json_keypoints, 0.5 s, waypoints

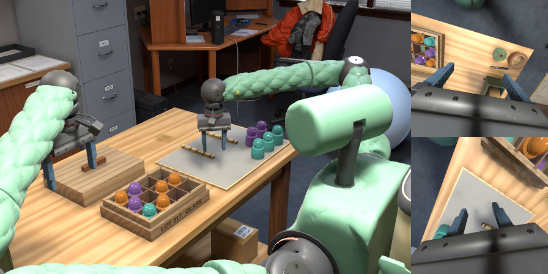R 638 -345 126, 0 0 -100, 73 68 1, 56. L 610 277 326, 0 0 -100, 0 100 0, 110. Base. Camera -214 875 883, 53 -73 -43, -81 -58 -2
{"right": {"points": [637.9, -345.0, 246.4, 610.6, -370.4, 126.2, 666.3, -318.7, 126.6]}, "left": {"points": [610.2, 276.4, 446.1, 609.9, 341.6, 326.2, 610.0, 211.6, 326.0]}, "base": [0.0, 0.0, 0.000]}

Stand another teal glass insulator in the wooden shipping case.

{"right": {"points": [585.3, -548.2, 239.9, 557.6, -574.1, 119.9, 613.3, -522.5, 119.9]}, "left": {"points": [610.1, 275.2, 446.3, 609.8, 340.4, 326.4, 609.9, 210.4, 326.1]}}
